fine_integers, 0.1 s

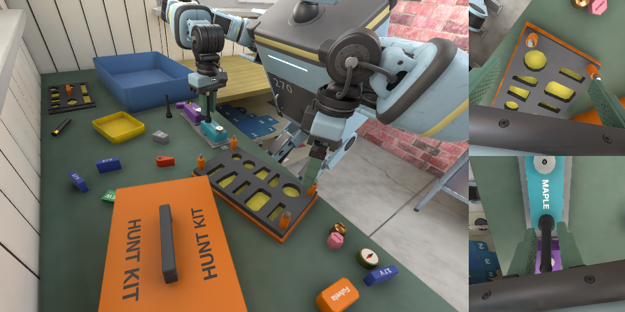R 413 -81 87, 0 0 -100, 98 20 0, 25. L 382 314 138, -1 1 -100, 87 49 0, 110. Base. Camera 728 496 419, -48 -62 -62, -83 56 7
41341,-8058,8747,19916,24291,-93,2537,38189,31414,13812,-15766,-27021,-66,11000,0,0,0

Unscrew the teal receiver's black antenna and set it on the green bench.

41346,-8063,8769,19969,24246,-92,2537,38193,31412,13810,-15767,-27020,-65,11000,-2,1,0
